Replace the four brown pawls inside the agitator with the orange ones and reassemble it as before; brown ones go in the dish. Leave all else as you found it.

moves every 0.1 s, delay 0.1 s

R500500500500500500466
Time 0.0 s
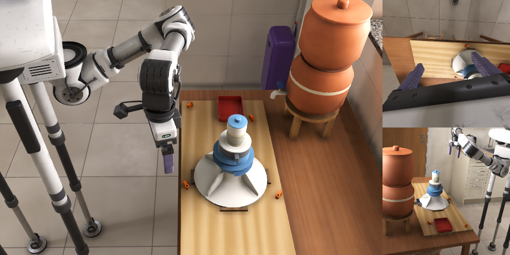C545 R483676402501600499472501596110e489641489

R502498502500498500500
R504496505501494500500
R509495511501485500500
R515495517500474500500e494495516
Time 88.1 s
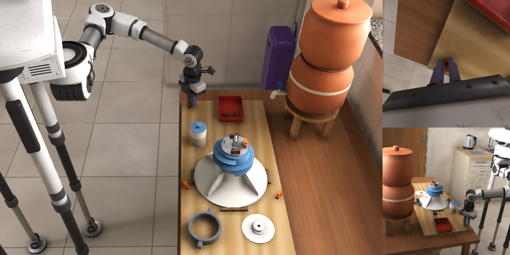C545 R503762541500600500564500423012e419681567

R501488499
R503477491500498500500e503490499
R506468480500496500500e509486498
R510462465500492500500e516482497
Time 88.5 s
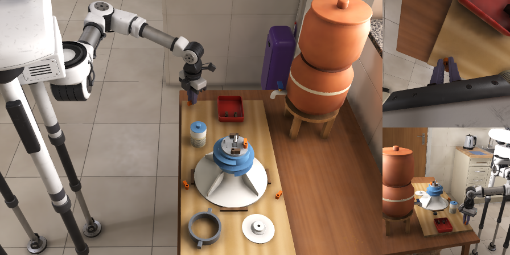C545 R503756539500600500565500424012e419678567

R513460455500489501500e526481495
R515461447500485501500
R516462445500483501500
R516464444500481500500
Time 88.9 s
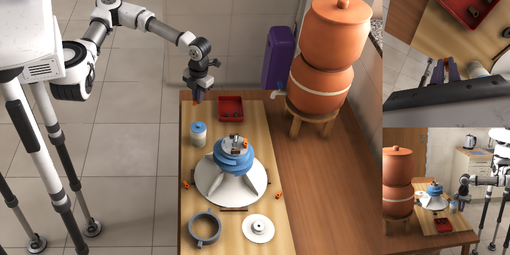C545 R508740520500600500577500436012e428671564

R516465443500480500500
R516466442500479500500
R517467442500479500500
R517468442500480500500
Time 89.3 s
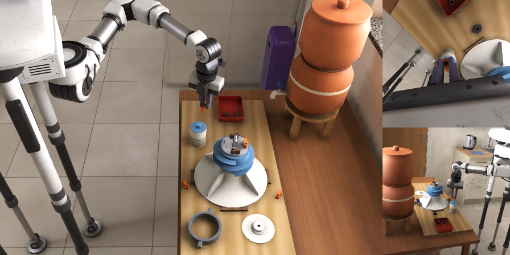C545 R515726497500600500592500460012e444661557

R517469442500480500500
R518471441500481500500e543487466
R518472440500483500500e545499465
R517477442500486500500e542500463
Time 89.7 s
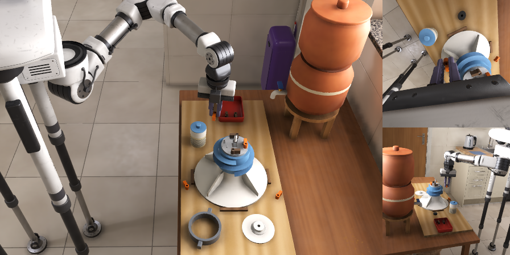C545 R521713473500600500599500486012e461652545

R515482447500489500500
R512493458500492500500
R508504471
R505515485500498500500
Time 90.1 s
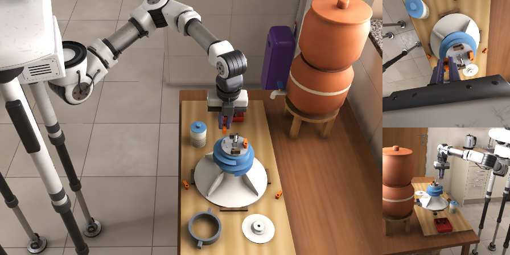C545 R526708453499600500600501500012e476651530

R502520495
R500518499
R499512500
R500505500
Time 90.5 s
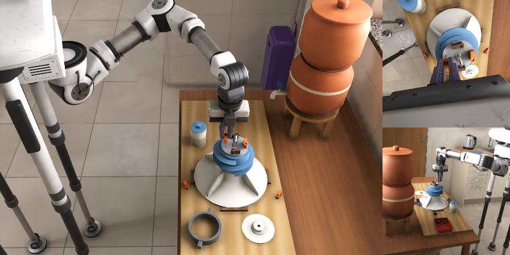C545 R527715451499600500600501501012e479653527

hold
hold
hold
R499501500500501499500
R499503500500502499500
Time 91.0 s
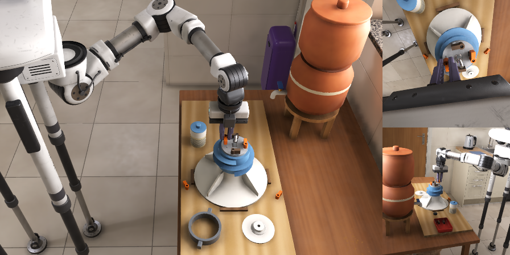C545 R527715451500600500600500501012e479654527

R499504500500502500500
R499505500
R500506500
R500506500
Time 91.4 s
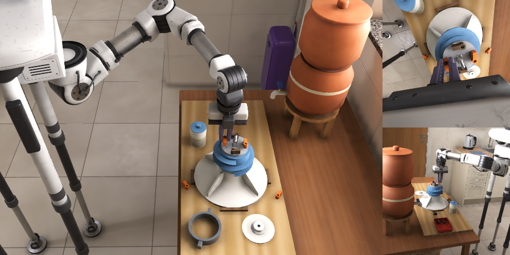C545 R527717451500600500600500499012e479655527

R500505500
R500505500
R500505500
R500505500
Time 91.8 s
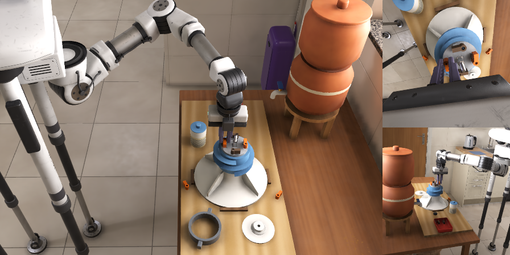C545 R527719451500600500600500499012e480656528

R500504500
hold
R500503500500501500500
hold
hold
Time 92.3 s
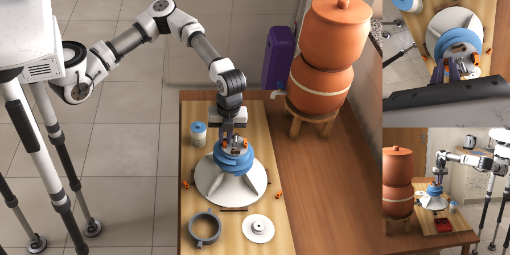C545 R527720451500600500600500498012e480656528

R500503500500501500500
R500503500500503500500
R500503500500505501500
R500503500500505501500
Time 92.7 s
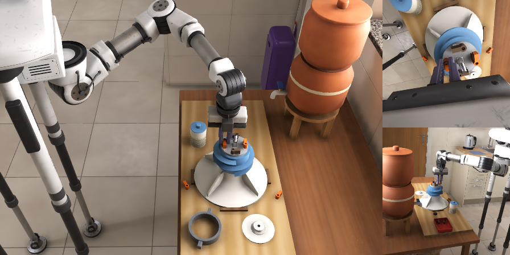C545 R527720451501600500600499496012e480656528

hold
hold
R500503500500498500500
R500503500500496500500
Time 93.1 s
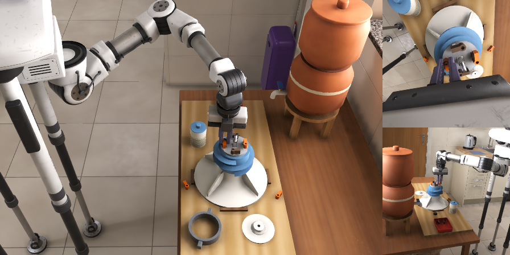C545 R527720451500600500600500492012e480657528

R500503500500495500500
R500503500500495500500
hold
hold
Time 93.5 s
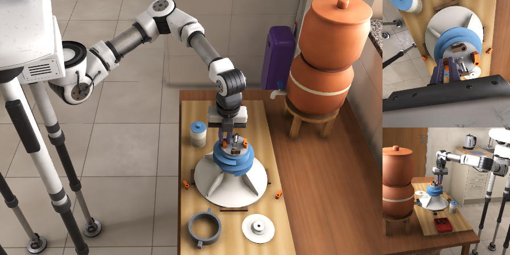C545 R527720451501600500600499499012e479656528

hold
R500500500
hold
hold
hold
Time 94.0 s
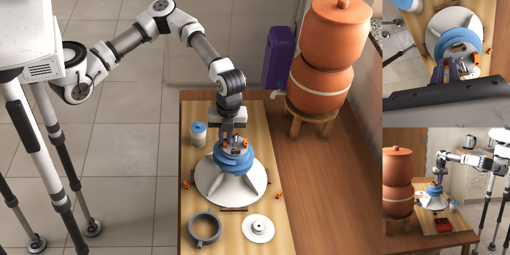C545 R527720451500600500600500499012e479656528

R500501500500500500510
R500501500500500500509
hold
hold
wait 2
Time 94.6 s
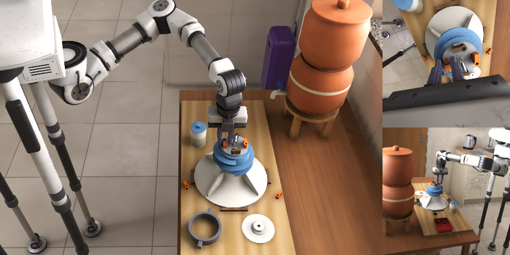C545 R527720451500600500600500499021e479656528

R500497500
R500491501
R500482501
R500470500
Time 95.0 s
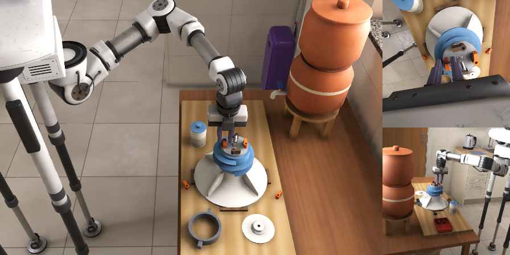C545 R527718451500600500600500499021e479655528

R502466500500503500500
R504473503500513500500
R508484505500526501500
R511490506500538501500
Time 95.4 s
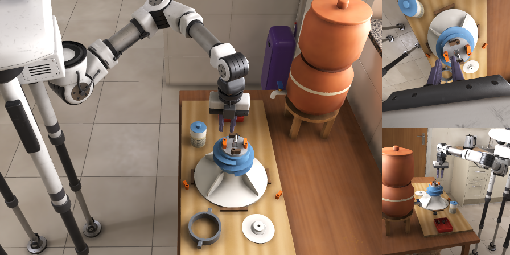C545 R528706452501600500599499488021e478651527

R512492507500545500500
R512494507500550500500
R512496508500552500500
R513500507499552500500e506518501
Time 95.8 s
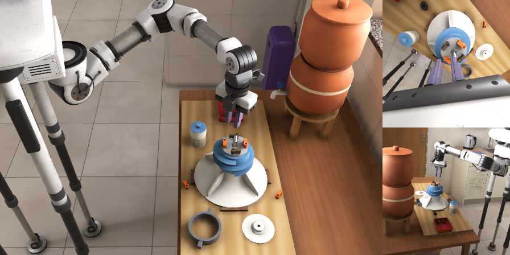C545 R533703454500600500573500431021e479654527

R512504507499548500500
R508509505500541500500
R505511503500532499500
R502510501500522499500
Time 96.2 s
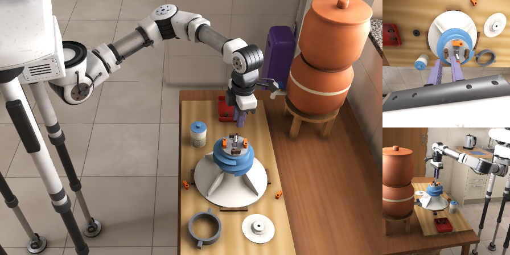C545 R537705457500600500519500402021e482661527

R501508501500512500500
R500504500500505500500
hold
hold
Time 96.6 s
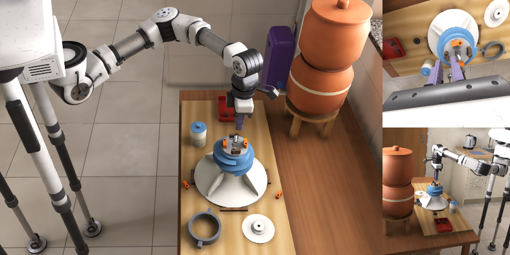C545 R537708457500600500502500400021e482663527

hold
R500505500500501500500
R499512500500503500500
R499520500
R499524500500502500500
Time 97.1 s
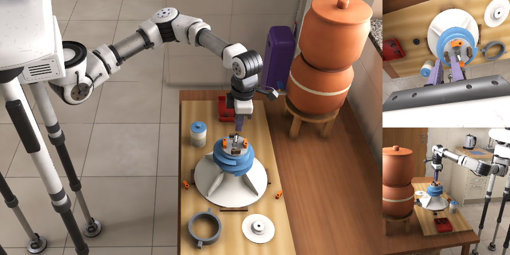C545 R537710457500600500501500400021e482664528

R500522500
R500517500
R500511500
R500507500500500500488
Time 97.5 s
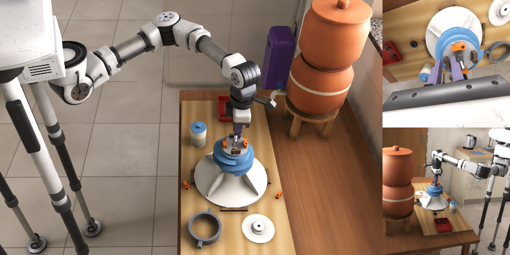C545 R537718457500600500499500400021e482668529

R500503500
R500501500
hold
hold
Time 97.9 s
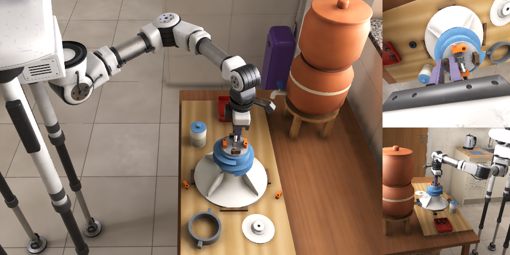C545 R537720457500600500499500400013e483669529

hold
R500500500500500500496
R500497500
R500493500
R500486500
R500482501
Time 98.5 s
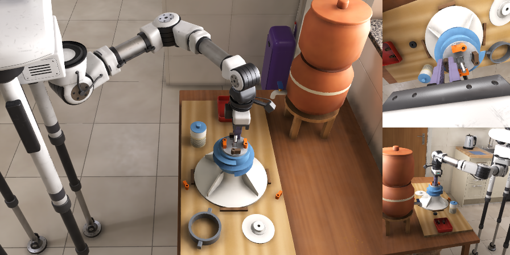C545 R537719457500600500499500400012e482668529

R500483509
R500488520
R500499535
R500509546e479510527
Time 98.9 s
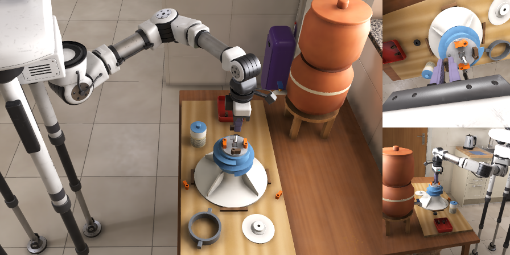C545 R537713461500600500499500400012e480665530

R500518555e474516532
R500523559
R499526561
R499528561
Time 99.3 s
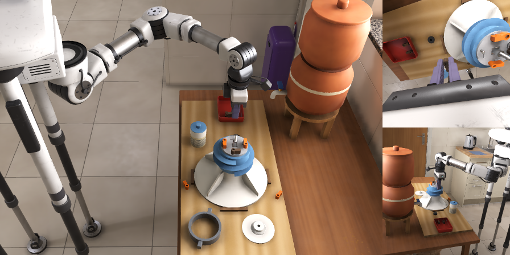C545 R537718481500600500499500400012e471670542

R500529560500500500500
R500530559
R500530559
R499531558
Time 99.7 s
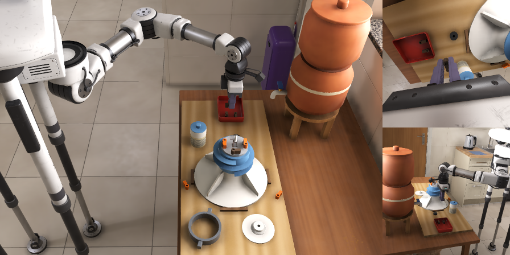C545 R537730506500600500499500400012e460677552

R500532557
R500533555
R500531548
R499528538
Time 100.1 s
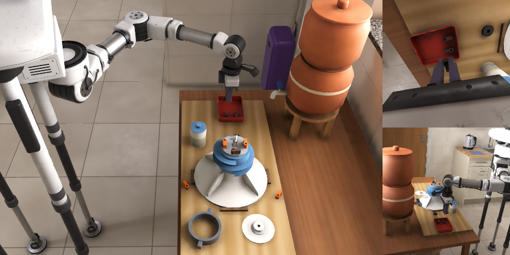C545 R538743529500600500499500400012e452683557

R499521524e495515502
R500515513e496512501
R501508505e499506500
hold
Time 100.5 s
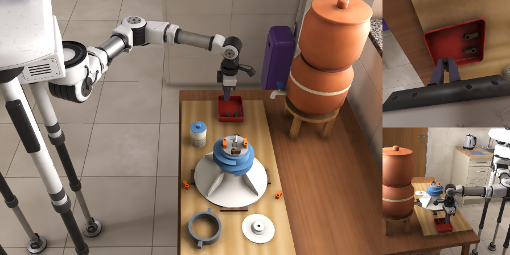C545 R537752540500600500499500400012e449689558

hold
hold
R500506499
R500514499
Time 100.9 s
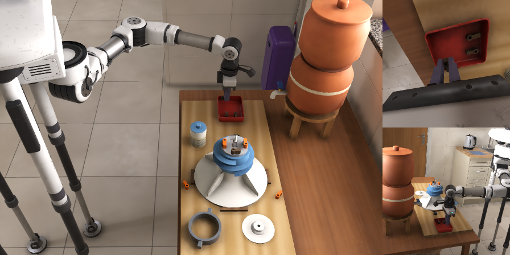C545 R538753541500600500499500400012e449689558

R500519499
R500519500
R500514500
R500509500
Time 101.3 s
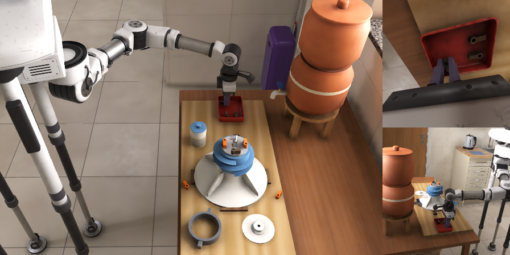C545 R538760540500600500499500400012e449692558

R500504500
R500502500
hold
hold
R500500500
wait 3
R500500500500500500510
R500500500500500500507
hold
hold
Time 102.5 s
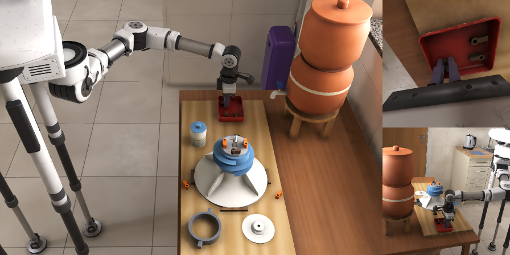C545 R538761540500600500499500400012e450693557

hold
hold
hold
R500497500
R500491500
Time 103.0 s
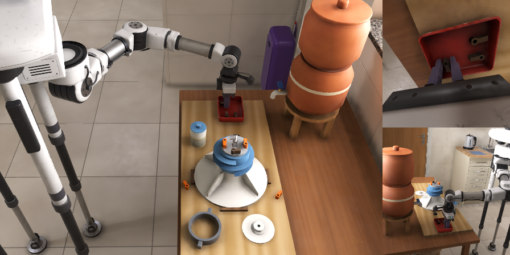C545 R538761540500600500499500400019e449693557

R500483501
R499477497499501500500
R496473489499503500500
R491472476500506500503
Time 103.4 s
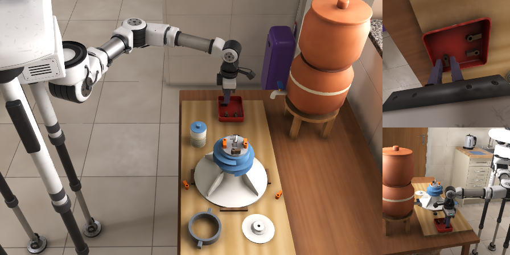C545 R537754540500600500498500400019e449690558

R485472462500509500500
R481473451500512500500
R478477445500514500500
R478480442500517500503
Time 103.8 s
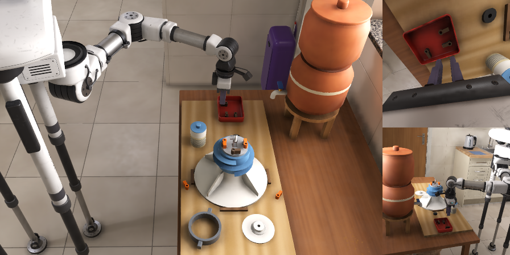C545 R530742521501600500482500402022e447683559

R478483441500519501500
R477486441499520501500
R477488440499521501500e515498493
R477490440499522500500e520498489
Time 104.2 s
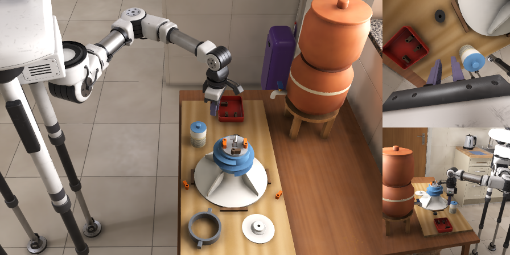C545 R520736497500600500456500410022e452680557

R477492439500522500500e525498486
R477494440500522500500
R476496440500521501500
R476500440499520501500
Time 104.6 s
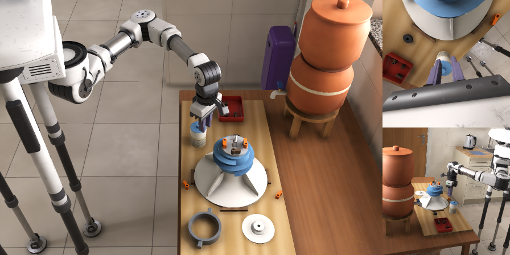C545 R512733476501600500434501425022e460679552

R477502439499519501500
R477505440499517500500
R477508442500514500500
R479513449500511500500
